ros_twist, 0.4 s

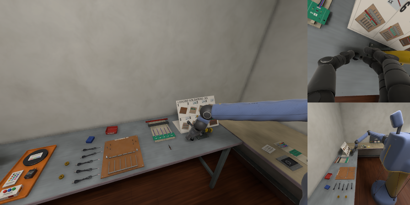R 741 -532 855, 49 -22 -84, 19 -91 36, 24, tips 0 -24 177, 15 23 178, -15 23 178. Base. Head -16 27. Camera 143 -34 1523, 86 -24 -46, -27 -96 0

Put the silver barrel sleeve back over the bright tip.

twist: {linear: {x: 0.000, y: 0.000, z: 0.000}, angular: {x: 0.00, y: 0.00, z: 0.00}}
gripper: {position: 0.007}
thumb: {thumb_x: 0.000, thumb_y: 0.025, thumb_z: 0.000}
index: {index_x: 0.000, index_y: -0.019, index_z: 0.000}
middle: {middle_x: 0.000, middle_y: -0.024, middle_z: 0.000}
cmd_vel: {linear: {x: 0.000, y: 0.000}, angular: {z: 0.000}}
head: {pan: 0.00, tilt: 0.00}
